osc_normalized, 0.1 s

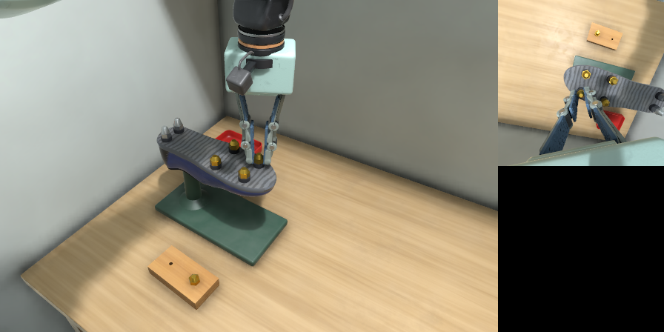R 655 169 207, -1 0 -100, -68 74 1, 16. Base. Camera 322 -182 580, 51 57 -64, 74 -67 -1

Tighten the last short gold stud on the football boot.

[-0.006, 0.002, 0.000, 0.000, 0.000, 0.139, 0.55, 0.000, 0.000, 0.000]
